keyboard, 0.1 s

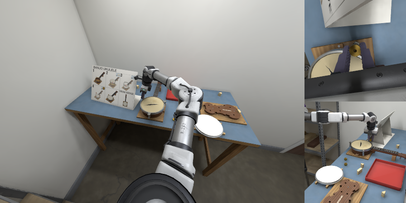R -76 505 640, -26 97 4, 18 0 98, 22. Base. Camera 598, 0 66 75, 100 0 0

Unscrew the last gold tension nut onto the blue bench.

> w1 q13 x22
